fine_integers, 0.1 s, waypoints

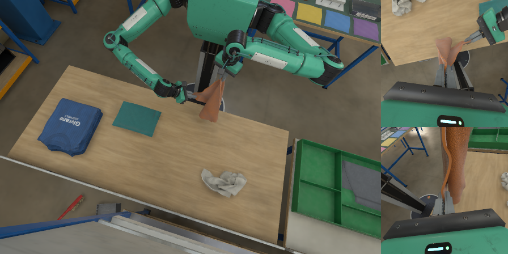R 458 -10 1173, -39 72 -58, 88 47 -2, 3. L 445 107 1378, 0 0 -100, -39 -92 0, 3. Base. Camera 1034 64 2123, -38 -4 -93, -28 96 8
45808,-988,117286,-11681,-19217,-5839,303,44542,10741,137824,30761,-6321,75,350,0,0,0

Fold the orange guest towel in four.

45478,-3630,118166,-12956,-19838,-5537,47,44342,10318,137022,31260,-3068,48,595,3,68,1
